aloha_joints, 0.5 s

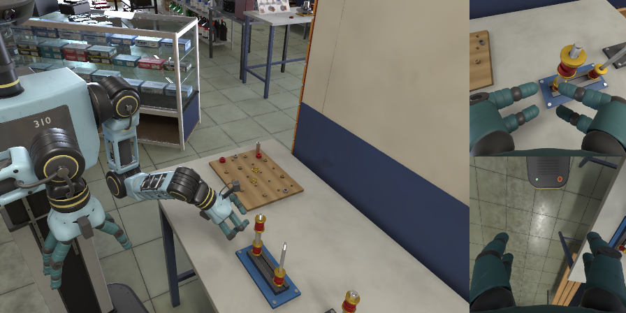R joints 100 19 -83 99 101 -98 -9, 411 -9 292, 0 0 -100, 0 100 0, 112, tips 19 -66 131, 19 66 131, -19 66 131, -19 -66 131. L joints -7 -5 5 130 -37 -88 131, 424 386 122, 39 60 -70, 84 -54 1, 23, tips 19 20 109, 19 -19 109, -19 -20 109, -19 19 109. Torso joints 787. Base. Camera 883 -94 802, -60 57 -57, 67 74 3
[-0.126, -0.080, 0.092, 2.261, -0.642, -1.534, 2.279, 0.21, 0.019, 0.020, 0.109, 0.019, -0.019, 0.109, -0.019, -0.020, 0.109, -0.019, 0.019, 0.109, 1.738, 0.339, -1.450, 1.725, 1.756, -1.719, -0.162, 1.00, 0.019, -0.066, 0.131, 0.019, 0.066, 0.131, -0.019, 0.066, 0.131, -0.019, -0.066, 0.131, 0.787, 0.000, 0.000, 0.000]

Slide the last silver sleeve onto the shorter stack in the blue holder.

[-0.458, -0.027, 0.605, 2.455, -0.195, -1.324, 2.132, 0.21, 0.019, 0.020, 0.110, 0.019, -0.020, 0.109, -0.019, -0.019, 0.109, -0.019, 0.020, 0.109, 1.738, 0.339, -1.451, 1.723, 1.755, -1.719, -0.163, 1.00, 0.019, -0.066, 0.131, 0.019, 0.066, 0.131, -0.019, 0.066, 0.131, -0.019, -0.066, 0.131, 0.787, 0.000, 0.000, 0.000]
